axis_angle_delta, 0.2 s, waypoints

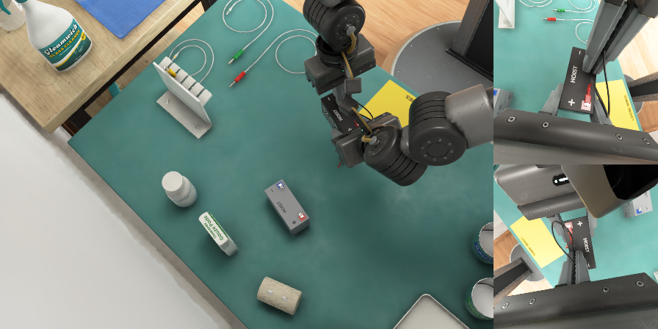R 598 -25 972, 8 20 -98, 94 -34 1, 3. L 623 8 928, -22 -61 -76, -94 35 0, 43. Camera 951 251 1831, -15 -35 -92, -69 71 -15

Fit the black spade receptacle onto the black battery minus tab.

right position: -0.4 -1.4 0.1; rotation: -0.92 0.35 -0.17 2.0; gripper: 0.0
left position: 0.5 1.1 0.1; rotation: -0.54 -0.14 0.83 0.5; gripper: 3.3
